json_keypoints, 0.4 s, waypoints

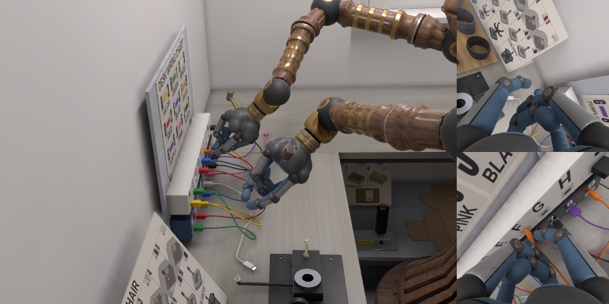R 845 -1 141, 71 6 -70, -70 -5 -71, 0, tips 0 27 137, 18 0 178, 0 -26 93, -17 0 179. L 672 412 244, 68 38 -63, 55 31 77, 0, tips 0 -27 137, 17 0 179, 0 26 93, -17 0 179. Base. Camera 508 1443 962, 17 -85 -49, -98 -17 -6
{"right": {"points": [759.7, -8.1, 225.1, 851.6, -0.6, 147.7, 837.6, -1.7, 133.5], "thumb": [0.0, 27.1, 136.6], "index": [17.8, 0.0, 178.4], "middle": [0.0, -26.2, 92.9], "ring": [-17.1, 0.1, 179.1]}, "left": {"points": [591.2, 366.9, 319.9, 677.7, 415.5, 251.6, 666.7, 409.3, 236.2], "thumb": [0.0, -26.8, 136.5], "index": [17.2, -0.3, 178.9], "middle": [0.0, 26.0, 93.1], "ring": [-17.3, -0.2, 178.9]}, "base": [0.0, 0.0, 0.000]}

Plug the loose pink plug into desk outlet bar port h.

{"right": {"points": [735.1, -11.8, 253.8, 827.0, -5.3, 176.4, 812.9, -6.2, 162.2], "thumb": [0.0, 34.6, 120.7], "index": [17.7, 0.1, 178.4], "middle": [0.0, -25.0, 110.1], "ring": [-17.0, 0.3, 179.1]}, "left": {"points": [591.4, 366.7, 319.8, 677.9, 415.3, 251.6, 666.9, 409.1, 236.1], "thumb": [0.0, -33.9, 121.7], "index": [17.8, -0.7, 178.4], "middle": [0.0, 24.5, 108.6], "ring": [-17.2, -0.2, 178.9]}, "base": [-0.1, 0.0, 0.000]}
